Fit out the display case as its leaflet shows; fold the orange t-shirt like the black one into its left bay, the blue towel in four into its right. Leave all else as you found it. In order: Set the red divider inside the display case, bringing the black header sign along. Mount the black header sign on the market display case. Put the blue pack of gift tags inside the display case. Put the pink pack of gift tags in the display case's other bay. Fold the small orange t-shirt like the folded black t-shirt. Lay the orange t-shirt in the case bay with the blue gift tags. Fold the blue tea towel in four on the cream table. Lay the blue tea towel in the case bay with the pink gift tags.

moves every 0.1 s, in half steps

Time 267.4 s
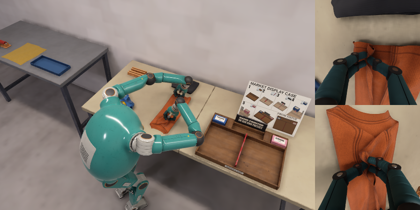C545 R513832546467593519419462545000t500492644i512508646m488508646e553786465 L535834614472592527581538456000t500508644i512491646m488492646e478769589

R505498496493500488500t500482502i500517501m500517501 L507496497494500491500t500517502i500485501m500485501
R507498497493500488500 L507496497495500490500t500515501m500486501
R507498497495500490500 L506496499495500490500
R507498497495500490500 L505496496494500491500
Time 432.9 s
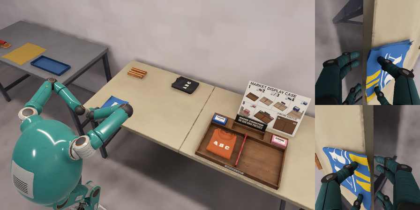C545 R399842551529580552461560430040t500469646i512526646m488527647e444761499 L373842565530579554538439569040t500531646i512474646m488474646e300769576

R496502493512500493500t500505500 L495502496509500495500t500495500
R496502493512500493500t500503500m500498500 L497502495510500494500t500495500
R496502498509500495500t500506498i500496499m500496499 L498502497507500496500t500496499i500502500m500502500
Rt500502499i500499500m500499500 Lt500497499i500500501m500500501
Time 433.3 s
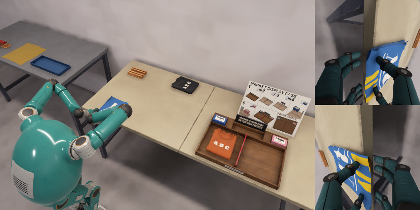C545 R398842550533574559464567435033t500473646i512523646m488523646e442764501 L372842564533574559536433565034t500528646i512477646m488477646e301771575

R500500500t500505498i500497499m500497499 Lt500496499i500502500m500502500
Rt500501500i500501500m500500501 Lt500498500i500499500m500499500
Rt500504500i500498500m500498500 Lt500497500
Rt500507499i500496499m500495499 Li500499500
Rt500503501i500499501m500499500 Lt500495500i500502500m500502500
R500500500t500501500m500499500 L501500502500500500500t500497499
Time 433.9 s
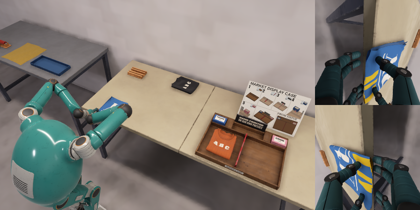C545 R398842550533574559464568436026t500476645i512520646m488519646e442763501 L372842564533574559536433565033t500527646i512477647m488477647e301771575

R501498502500500500500t500505499i500498500m500497500 L501496502502500499500t500493498i500505499m500505499
R502496503t500501500i500501500m500501500 L501494502500500500500t500498500i500501500m500501500
R502494503t500504499i500498499m500498500 L502494503t500496499i500502499m500502499
R501492502t500502501i500498501m500498501 L502492503t500498500i500502500m500502500
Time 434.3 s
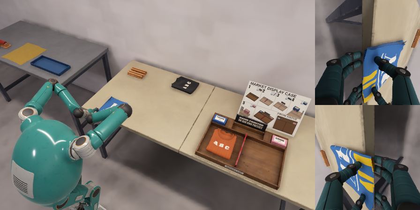C545 R399841550533574559464568436025t500477645i512520646m488519646e443763501 L372841565533574559536433565027t500524645i512480646m488480646e301771575

R500490500t500504500i500496500m500496500 L503490501t500496500i500504500m500504500
R500490500503500498500t500504500m500496500 L502490499505500497500
R499490498509500495500t500505500i500495500m500495500 L499490498509500495500t500496501i500504501m500504501
R499492498510500494500t500505500m500496500 L498492497509500495500t500496500i500504500m500504500e507496500
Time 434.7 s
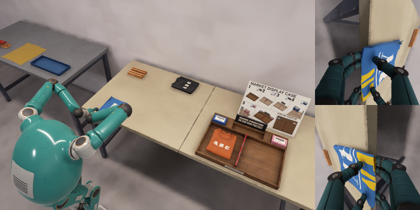C545 R399839550534571561465570438016t500482645i512516646m488514646e442762501 L372839565534571561535430562019t500520645i512483646m488483646e301770575

R499492498509500495500t500504500i500496500m500496500 L499492498509500495500t500495500i500504500m500504500
R499494498t500505500i500495500m500495500 L500494500t500495500i500505500m500505500
Rt500505500i500495500m500495500 Lt500495500i500505500m500505500
Ri500495500m500495500 Lt500495500i500505500m500505500
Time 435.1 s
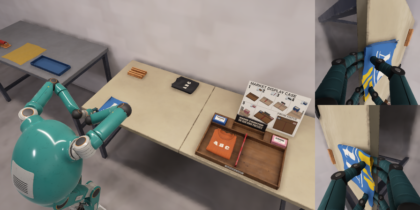C545 R398838550535568564467573441005t500488645i512511647m488509647e442762502 L372838565536568564533427560008t500514645i512488647m488488647e302770575

Rt500505500i500495500m500495500 L500500500t500495500i500505500m500505500
Rt500505500i500495500m500495500 Lt500495500i500505500m500505500
Rt500506500i500494500m500494500 Lt500495500i500505500m500505500
Rt500502499i500493499m500493499 Lt500494500i500506500m500506500
Ri500492499 Lt500498499i500507499m500507499
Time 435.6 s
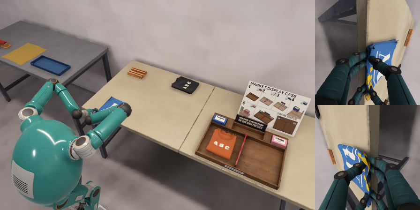C545 R398838550535568564467573440000t500488647i512506648m488505648e441762502 L372838565536568564533427560001t500511647i512493648m488493648e302770575

Rt500509496i500494497m500494497 Lt500495498i500504498m500504498
Rt500512496i500493497m500494497 Lt500489495i500508496m500508496
Rm500494497 Lt500485494i500510495m500510495
Rt500512495i500493496m500492496 Lt500484493i500512495m500512495
Rt500512495i500492496m500491496
R500498500t500513495i500491496m500490496 L500498500
R501486502t500514494m500490495 L501488502498500501500
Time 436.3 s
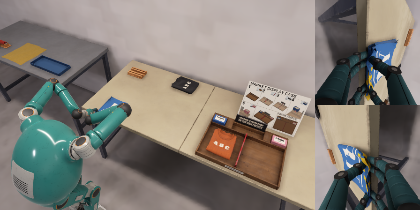C545 R398837550535568564467573440000t500490647i512506648m488506648e441762502 L372837565536568564533427560000t500510647i512494648m488494648e302770575

R502474503498500501500i500490495m500489495e501470495 L499474503497500502500
R502464503497500502500t500515493i500489495m500488495e504462491 L500464504497500502500i500511495
R503460505494500501500 L503460505497500502500
R507456508493500504500 L505456509495500503500
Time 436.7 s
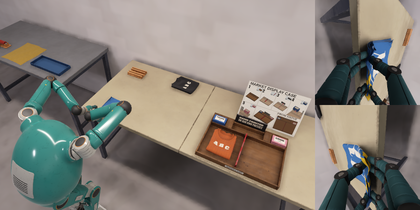C545 R399829551535571562466571438000t500490647i512506648m488506648e442756500 L373830566535571562534429562000t500510647i512494648m488494648e300764575

R507450512493500504500 L507450512493500504500
R509446516493500504500 L508446518493500504500e483450494
R512442521493500504500 L510442522493500504500e484452493
R517438525493500504500 L514438524493500504500e483454494
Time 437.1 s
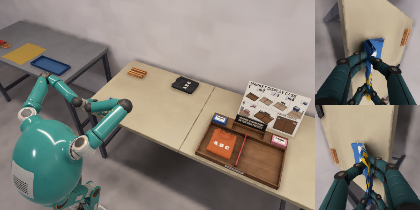C545 R400819554532574559464567435000t500490647i512506648m488506648e445747495 L374819569533574558536433565000t500510647i512494648m488494648e296754574

R517440525491500505500 L514440524492500507500
R517430529493502504500 L517432529493500504500
R515442526493502504500 L514444529493500504500
R517440529493500504500 L516442532493500504500
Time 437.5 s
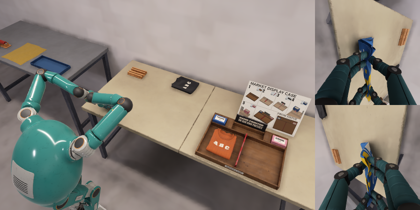C545 R404804561530579554462561431000t500491647i512506648m488506648e446740490 L378804575530579553539439569000t500510647i512494648m488494648e293747573

R520444530493500504500 L518442531493500504500
R522444534495500503500 L520444535495500503500
R521444536495500503500 L521444536495498503500
R521444536495500503500e488478500 L521444536496498505500e508474491
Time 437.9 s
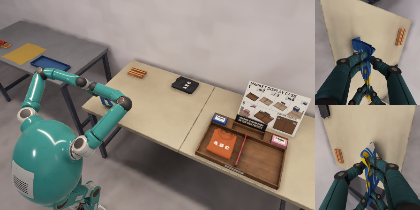C545 R408792568527582550460557428000t500491647i512506648m488506648e446736489 L382792583528583549540444572000t500510647i512494648m488494648e293743571

R520444535495500503500 L521444536496500505500
R521444532495500503500 L520444535495500503500
R521444532494500501500 L517444534495500503500
R519440533496500500500 L517440534497500502500
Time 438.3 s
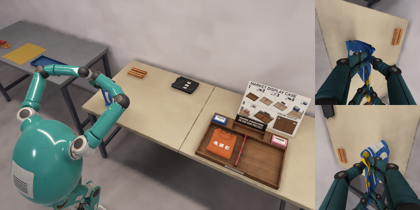C545 R412779575526585546459553425000t500491647i512506648m488506648e442732489 L386779590526585546542448574000t500510647i512494648m488494648e297738569

R518440531497502502500 L516440532497500502500
R515438526497502502500 L515440526
R512438521497500502500 L512440521498500501500
R510440513e479478503 L509440516
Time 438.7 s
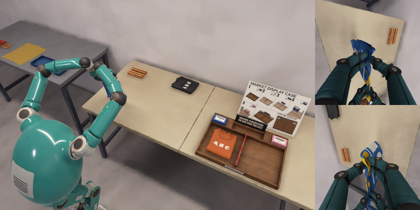C545 R415766581524587543458550424000t500491647i512506648m488506648e437729492 L389766595525587543542450576000t500510647i512494648m488494648e302734567

R505442509e478476499 L506442510
R503444505 L503442505
R501450502 L501448502
R500466500 L501466502
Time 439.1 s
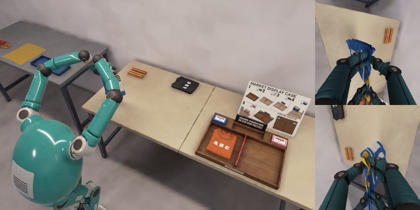C545 R416755582524587544458550424000t500491647i512506648m488506648e433725492 L390755596525587543542450576000t500510647i512494648m488494648e305730564

hold
hold
hold
R502500499
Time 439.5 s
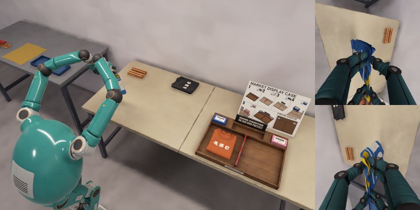C545 R416754582524587544458550424000t500491647i512506648m488506648e432724492 L390754596525586544542450575000t500510647i512494648m488494648e306729564

R503500501
R503500501
R503500501
L498500501
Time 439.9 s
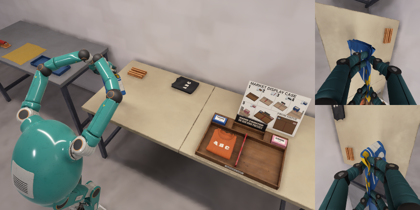C545 R416754582524587544458550424000t500491647i512506648m488506648e433724492 L390754596525586544542450575000t500510647i512494648m488494648e306729564

hold
hold
hold
hold
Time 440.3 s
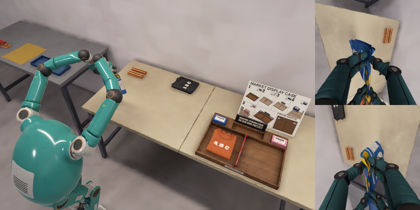C545 R416754582524587544458550424000t500491647i512506648m488506648e433724492 L390754596525586544542450575000t500510647i512494648m488494648e305729564

hold
hold
hold
hold
